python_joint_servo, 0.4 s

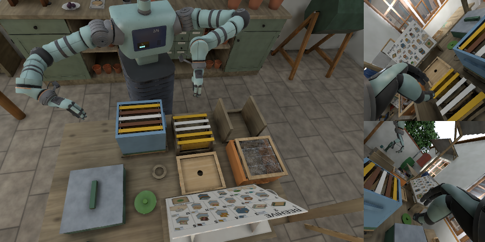R joints -6 74 25 101 142 -66 -31, 440 -424 348, 34 34 -88, 64 61 48, 30, tips 12 17 105, 18 60 105, 4 60 106. L joints 105 63 -84 120 90 -77 95, 487 92 354, 0 0 -100, -97 26 0, 25, tips 13 -21 104, 18 -58 105, 4 -58 105. Torso joints 248. Base. Camera 995 -264 985, -49 29 -82, 41 91 8
right.servo_j([-0.096, 1.295, 0.444, 1.763, 2.471, -1.159, -0.548])
right.gripper.move(0.030)
right.move_thumb(0.012, 0.017, 0.105)
right.move_index(0.018, 0.060, 0.105)
right.move_middle(0.004, 0.060, 0.106)
left.servo_j([1.826, 1.095, -1.473, 2.092, 1.578, -1.353, 1.660])
left.gripper.move(0.025)
left.move_thumb(0.013, -0.021, 0.104)
left.move_index(0.018, -0.058, 0.105)
left.move_middle(0.004, -0.058, 0.105)
torso.move(0.248)
base.move(0.000, 0.000, 0.000)

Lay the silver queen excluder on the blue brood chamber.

right.servo_j([0.062, 1.366, 0.323, 1.611, 2.387, -1.072, -0.496])
right.gripper.move(0.031)
right.move_thumb(0.013, 0.017, 0.105)
right.move_index(0.017, 0.060, 0.105)
right.move_middle(0.004, 0.061, 0.106)
left.servo_j([1.785, 1.277, -1.440, 2.100, 1.638, -1.292, 1.450])
left.move_middle(0.004, -0.058, 0.104)
